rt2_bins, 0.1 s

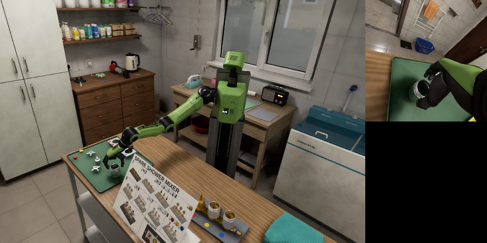R 591 -603 891, 0 0 -100, 37 -93 0, 64, tips 15 7 124, 24 86 126, 6 86 125, -10 40 66. Base. Camera 1582 -23 1775, -87 -17 -47, -21 98 3

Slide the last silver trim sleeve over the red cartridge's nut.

0 128 128 126 128 128 128 86 128 128 128 128 128 128 128 128 128 128 128 128 128 128 128
